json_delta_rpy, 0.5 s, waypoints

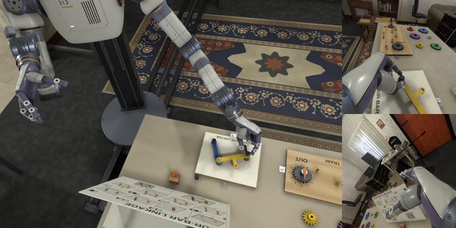R 553 -35 431, 55 81 -21, 82 -57 -7, 96, tips 15 -12 123, 21 106 124, 4 106 125, -13 107 122, -28 104 102. L 610 553 61, 68 -15 -72, -22 -98 0, 8, tips 14 -29 124, 16 -59 125, 6 -44 67, -10 -40 59, -22 -40 53. Base. Camera 1022 315 949, -58 -3 -82, 9 99 -10

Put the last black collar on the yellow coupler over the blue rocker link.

{"right": {"position": {"x": 0.0, "y": -0.1, "z": -0.2}}, "left": {"position": {"x": 8.4, "y": -38.7, "z": 23.4}, "rotation": {"roll": 0.0, "pitch": -0.1, "yaw": -0.4}, "grip": 0.16, "thumb": {"thumb_x": 1.0, "thumb_y": 4.1, "thumb_z": 0.0}, "index": {"index_x": -1.0, "index_y": -8.1, "index_z": 0.3}, "middle": {"middle_x": 0.1, "middle_y": 1.6, "middle_z": 5.9}, "ring": {"ring_x": 0.0, "ring_y": 0.3, "ring_z": 4.8}, "little": {"little_x": -0.2, "little_y": 0.1, "little_z": 4.6}}, "base": {"forward": -0.3, "left": 0.2, "turn_left": 0.0}}
